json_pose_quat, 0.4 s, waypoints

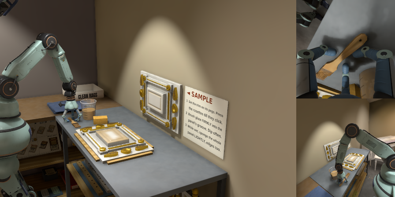R 405 146 0, 1 -8 -100, 98 21 -1, 41, tips 0 -32 133, 23 14 131, -23 13 132. Base. Camera -118 -1899 755, 46 84 -27, 88 -48 1
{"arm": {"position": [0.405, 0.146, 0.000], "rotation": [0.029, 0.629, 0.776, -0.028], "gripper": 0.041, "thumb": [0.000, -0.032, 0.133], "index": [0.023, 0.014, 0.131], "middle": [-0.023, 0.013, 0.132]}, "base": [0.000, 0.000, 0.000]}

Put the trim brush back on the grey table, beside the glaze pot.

{"arm": {"position": [0.405, 0.146, 0.002], "rotation": [0.030, 0.629, 0.776, -0.029], "gripper": 0.038, "thumb": [0.000, -0.028, 0.133], "index": [0.025, 0.015, 0.133], "middle": [-0.025, 0.015, 0.133]}}
